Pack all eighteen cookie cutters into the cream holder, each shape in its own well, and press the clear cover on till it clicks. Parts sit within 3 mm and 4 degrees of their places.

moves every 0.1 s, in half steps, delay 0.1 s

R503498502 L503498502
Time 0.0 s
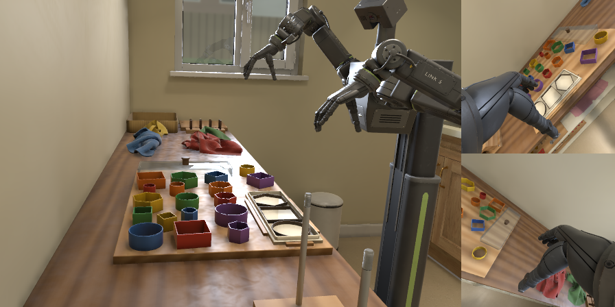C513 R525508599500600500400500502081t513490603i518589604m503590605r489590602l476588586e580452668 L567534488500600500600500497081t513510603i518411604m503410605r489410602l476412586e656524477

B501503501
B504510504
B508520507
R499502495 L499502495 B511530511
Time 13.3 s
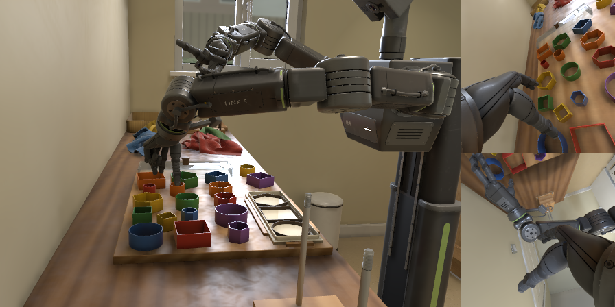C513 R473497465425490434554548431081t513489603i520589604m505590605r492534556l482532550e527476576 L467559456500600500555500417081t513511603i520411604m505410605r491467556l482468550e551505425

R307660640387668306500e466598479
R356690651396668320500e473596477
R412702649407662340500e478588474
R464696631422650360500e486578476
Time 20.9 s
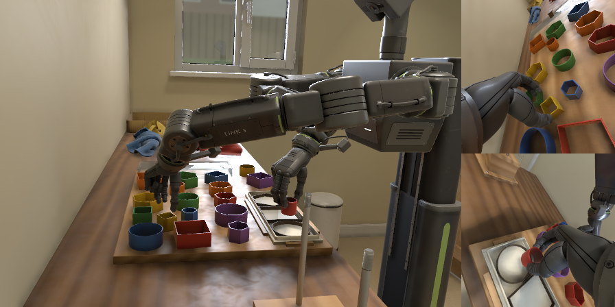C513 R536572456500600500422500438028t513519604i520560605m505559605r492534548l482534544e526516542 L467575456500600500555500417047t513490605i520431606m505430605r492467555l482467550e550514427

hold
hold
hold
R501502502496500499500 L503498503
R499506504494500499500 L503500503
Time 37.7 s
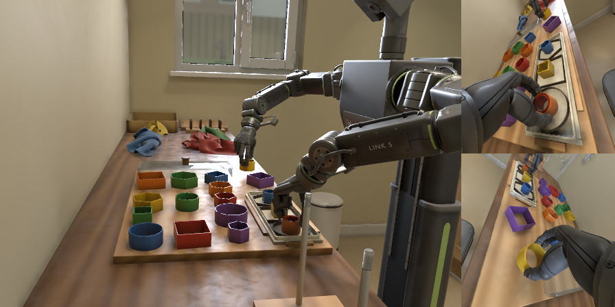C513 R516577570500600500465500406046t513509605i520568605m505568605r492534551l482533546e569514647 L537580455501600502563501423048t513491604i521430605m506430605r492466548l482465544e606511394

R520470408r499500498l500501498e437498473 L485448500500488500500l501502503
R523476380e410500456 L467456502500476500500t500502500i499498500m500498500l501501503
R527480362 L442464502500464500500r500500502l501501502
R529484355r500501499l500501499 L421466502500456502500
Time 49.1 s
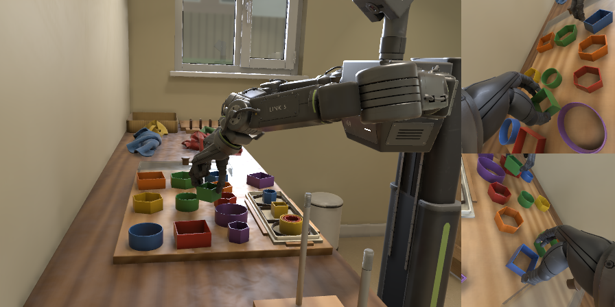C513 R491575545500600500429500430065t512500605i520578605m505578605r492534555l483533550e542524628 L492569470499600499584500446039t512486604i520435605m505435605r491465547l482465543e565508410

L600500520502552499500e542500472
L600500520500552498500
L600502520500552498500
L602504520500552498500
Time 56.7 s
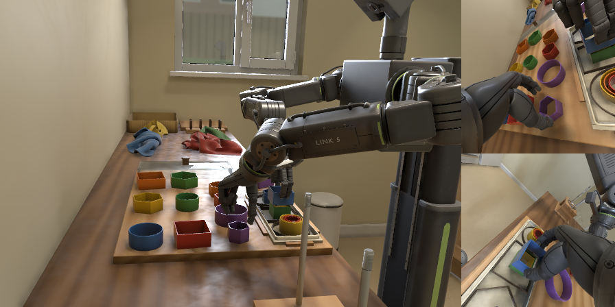C513 R533573478501600500516500401048t513508605i520568606m505568605r492535547l482535543e521529575 L507576445500600500563500422057t512495605i520426606m506426605r492466555l482467550e586512399

R501526502 L501534502t500492500i500507500m500508500
R501530502 L501522502t500488500i500511500m500512500
R501534502 Lt500489500i500511500m500511500
R501532502 Lt500497500i500505500m500505500
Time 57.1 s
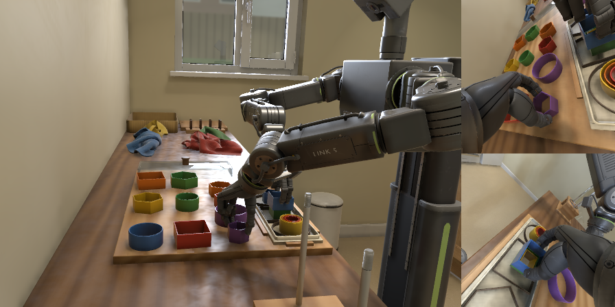C513 R533576478500600500517500401048t513508605i520568606m505568605r492535547l482535543e522531575 L507582445500600500563500423043t512489605i520432606m506433605r492466555l482467550e585514399

R501526502e503508497 Li500501500m499501500
R502518500t500509499i500495499m500495499r500501500 Lt501493499i500502499m499502499r500500499l500500499
R502512500t500503500i500498500m500498500 Lt501488498i500504499m499504498r500500497l501500498
R501508502t500499500i500501500m500501500r500499500 Lt501487498i500505499m500505498
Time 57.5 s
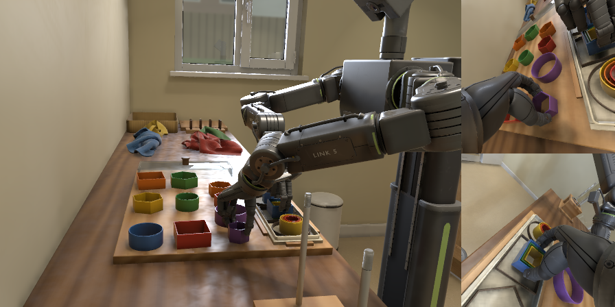C513 R533581478500600500517500401048t513508605i520568606m505568605r492535547l482535543e522533575 L507583445500600500563500423040t512488605i520435606m505435606r492466555l482467550e585514399

R501506502t500499500i500502500m500502500r500499500 L501490502t501487498i499507499m500507498l501500498
R501500502t500499500i500502500m500502500 L501478502m500507499r500500498l500500498
R501492502t500498500i500503500m500503500 L501458502r500500498
R501478502t500495500i500506500m500507500r500500501l500499501 L502442507r500500498l500500498
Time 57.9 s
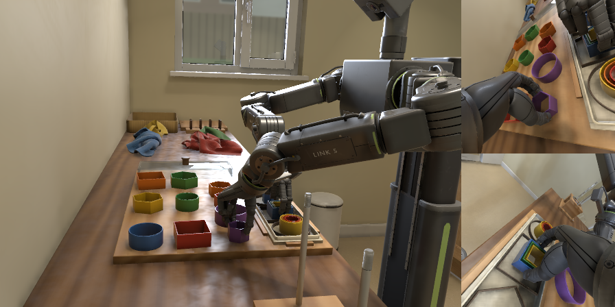C513 R533582478500600500517500401052t513506605i520570605m506570605r492535547l482535543e522534575 L507582445500600500563500423039t513487604i520435605m505436605r492466552l483467547e585514399

R503460503i500506500 L510442525
R502448507t500497500r500499505l500498504 L521452549t500488498i500507499r500500498l500499498e499478498
R499450529500494500500r500499504l500499503 L531462578e495478503
R496460557500488500500t500497500i500503500m500503500l501499505 L541470604e486478505
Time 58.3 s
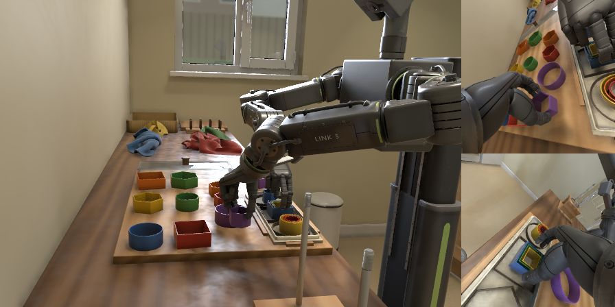C513 R533577478500600500517500401062t513502605i520576606m506577605r492534549l482534544e522531575 L508574448500600500564500423039t513487604i520436605m505436605r492466550l482467545e586511399

R490470595500480500500t500494500i500506500m500506500r500500502 L547476622r500499498l500499499e472482511
R489478621500476500500l501500503 L551482629e463484515
R487486639500472500500r500500502 L553488631e451486522
R487490647502472500500r500500502l500500501 L553492631
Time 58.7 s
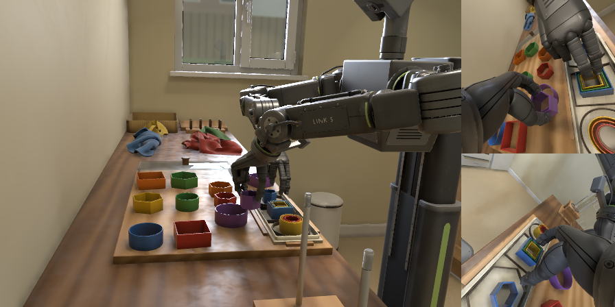C513 R532572490500600499525499403073t513496605i520582606m506582605r492534553l482533549e522528586 L515570465500600499564499423039t512487604i520436605m505436605r492465548l482465544e583508400

R486496649502470499500 L553498631r499499499l500499499
R488500652502470499500 L551502629
R486504651502470499500r500500501 L549506622
R486506649500470498500 L544508608
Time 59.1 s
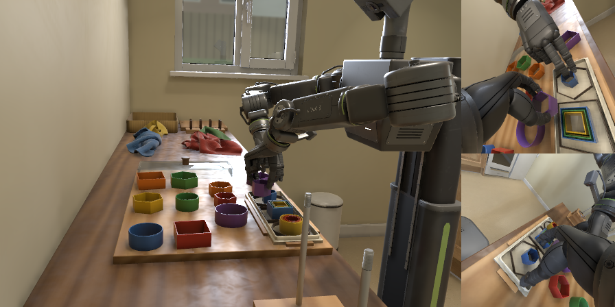C513 R530571513499600499540500408075t513495605i520583606m506583605r492534555l482533550e528527607 L523569486500600499563499423039t512487604i520436605m505436605r491464547l482465543e573507405

R489510640500470498500 L535512588
R490514626502470499500 L527514563
R493516599502474500500e540490552 L517510537
R494516571502478500500 Le487506511
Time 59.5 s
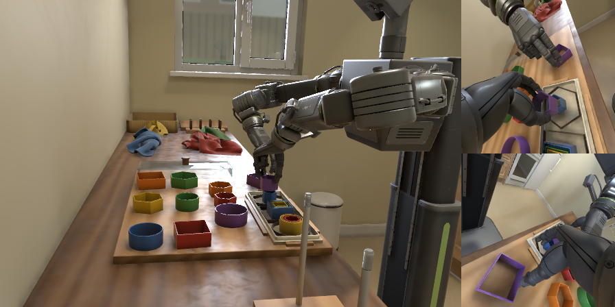C513 R527572535500600499554499416075t513495605i520583606m506583605r492534556l482533550e538526623 L528571501500600499563499423039t512487604i520436605m505436605r491464547l481464543e563511412

R497512543
hold
hold
hold
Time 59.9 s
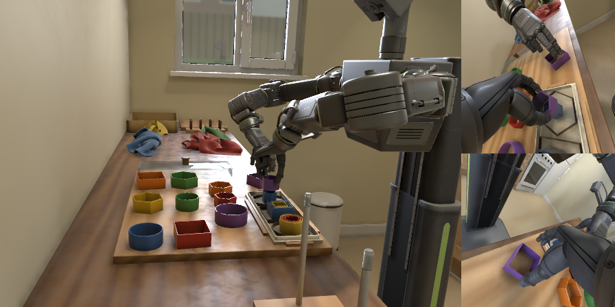C513 R526574544499600499562500421075t513495605i520583606m506583605r492534556l482533550e542525627 L529572503500600500564500423039t512487604i520436605m505436605r491464547l481464543e561511414

R502500500500498500500
hold
hold
hold
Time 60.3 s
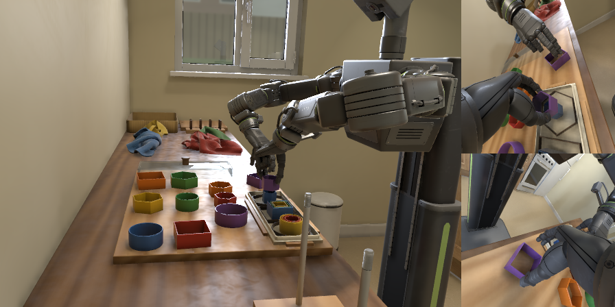C513 R526575545500600500563500422075t513495605i520583606m506583605r492534556l482533550e542525627 L529572503500600500563500423039t512487604i520436605m505436605r491464547l481464543e561511414

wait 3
R502498499 L502500499
hold
hold
R502500499 L502502499
R502502499 L503506497501502502500
R501516496 L502512499
R500530494 L502518499
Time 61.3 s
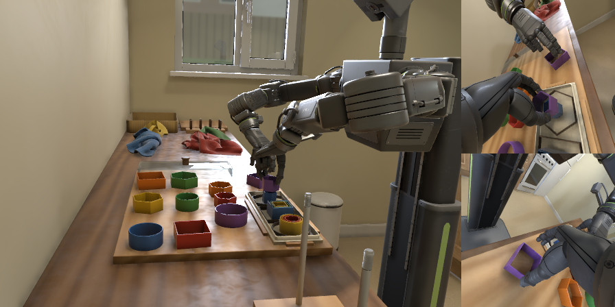C513 R526575545500600500563500422075t513495605i520583606m506583605r492534556l482533550e541525627 L529573503499600500563500422039t512487604i520436605m505436605r491464547l481464543e562512413

R500540494502500499500 L502526499
R501542496t500502500i500498500m500497500 L502532500
R500534498t500508500i500492500m500492500 L502534500
R502524500t500511500i500489500m500488500 L502534500
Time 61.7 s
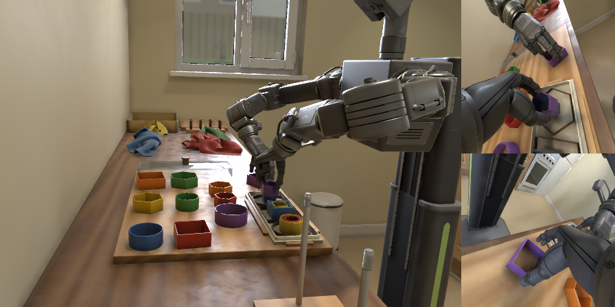C513 R526581544500600501563500422072t513497605i520581606m506581605r492534556l482533550e541527626 L529577503499600500563501422039t512487604i520436605m505436605r491464547l481464543e562514413

Rt500510500i500489500m500489500 L502526499500500502500
Rt500504500i500496500m500495500 L502520499t501490499i499505500m500505499
Rt500503500i500501500m500499500 L502512499t500497500i500502500m500502500
Rt500508500i500499500m500498499r500500498l500500499 L502510500t500501500i500499500m500499500
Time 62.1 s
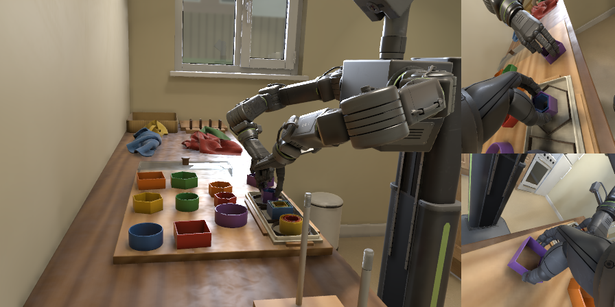C513 R526583544500600501563500422058t513503605i520573606m506573605r492534556l482533550e541529625 L529581503498600500563501422039t512487604i520436606m505436605r491464547l481464543e562518414

Rt501513500i499496500m500495499l500500498 Lt500501500i500499500m500499500
R502498500r500500497l501500498 L502500500t500502500i500498500m500498500
R502490499t501513500i499494500m500493500l501500498 L502490500t500502500i500497500m500497500
R502478499r500500498l501500498 L502478500t500505500i500494500m500494500r500501501l500501501e496476501
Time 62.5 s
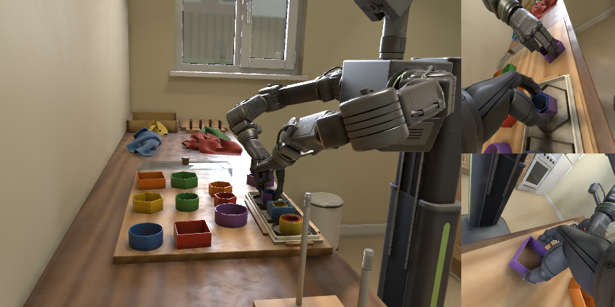C513 R526583544500600501563500422057t513504605i520574605m506574605r492534553l482533548e541529625 L529582503498600500563501422043t512490604i520434606m505434605r491464547l481464543e562519414

R502458499r500500498l500500498 L502462500i500494500m500494500r500502503l501502504e499470498
R503442497500502500500r500500498l500500498 L498450500r500501505l500501503e499460496
R506444475500506500500 L477448494500504500500l501501504
R508452446500514500500i500494500r500500498l500500498 L448458485500508498500t501502500i500497500m500497500r500500502l500500503
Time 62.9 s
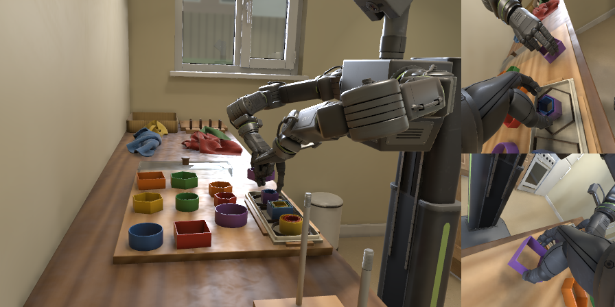C513 R526577543500600501562500422057t513504605i519574605m506573605r492533551l482533546e541526626 L529576503498600500563501422053t512494605i520428606m505428605r491466551l482466546e562515414

R513464410500520500500e457494450 L411470475500512498500t501507500i500492500m500492500r500500502
R513470384498524500500e446496428 L382478468500514498500t500510500i500490500m500490500
R518478366498528500500r500501498l500501499e440496412 L365484463500516500500r500500502l500500501
R519482356498528500500e440502398 L357490463501516502500
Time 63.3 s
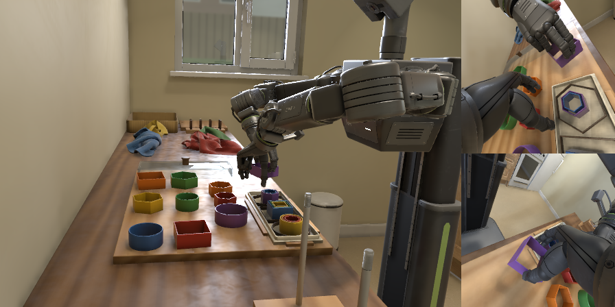C513 R527571530500600501554501416057t513504605i520573605m506573605r492533549l482533544e535525620 L515572499500600500557500418070t513502605i520419606m505419606r491466553l482466548e560508415

R521488353498530501500e444504390 L355496463501516502500r500500502
R521492353498530501500e449504377 L357502463501516502500
R521498353498530501500m499493499r499501499l500501499e457504377 L366508466500516502500
R521500355498530501500 L382512470500516500500
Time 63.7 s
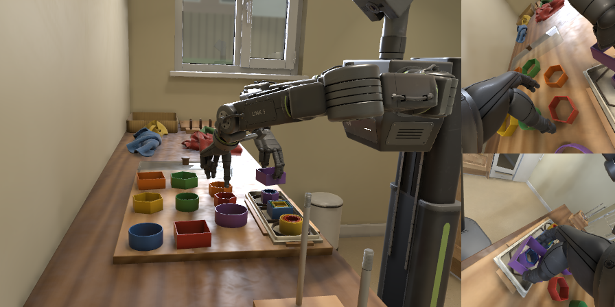C513 R530569507501600501539501408057t513504605i520573605m506573605r492534548l482534543e526525603 L492572493500600500550500413075t512504604i520417606m505417605r491466555l481466549e554509421

R521506363498530501500 L409518477500516500500
R519510377498530501500 L436518484502514500500
R515512401498526501500 L465516491
R512512429498522501500 L485510496500504502500
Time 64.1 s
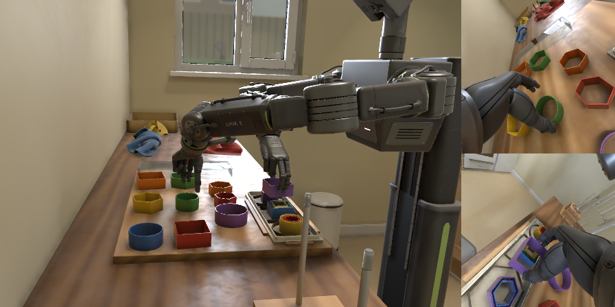C513 R533570485501600501524501403057t513504605i520573605m505573605r491535547l482535543e521526583 L477574489501600501542500409075t512504604i520417606m505417605r491466555l481466549e548516430

R509510457
hold
hold
hold
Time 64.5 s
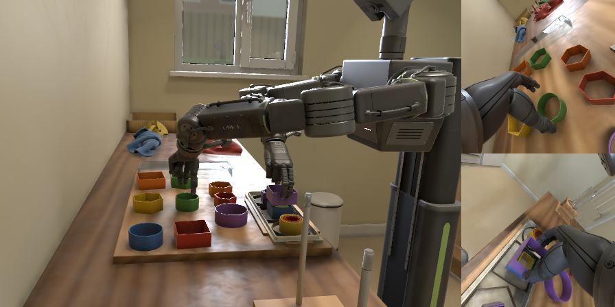C513 R534572478500600501517500401057t513504605i520573605m505573605r491535547l482535543e521527574 L475575488500600501541500409075t512504604i520417606m505417605r491466555l481466549e547518432

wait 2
Rt499513500m500493499r500501500
R501498502
L501496502
hold
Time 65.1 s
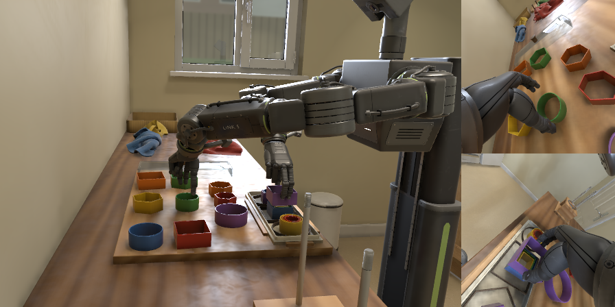C513 R534572478500600500517500401057t512504605i520573605m505573605r491536547l482535543e521527574 L475575488500600500541500409075t512504604i520417606m505417605r491466555l481466549e547518432

R501498502
hold
hold
R501502502501502504500 L501514502
R501508502500502506500 L499532504
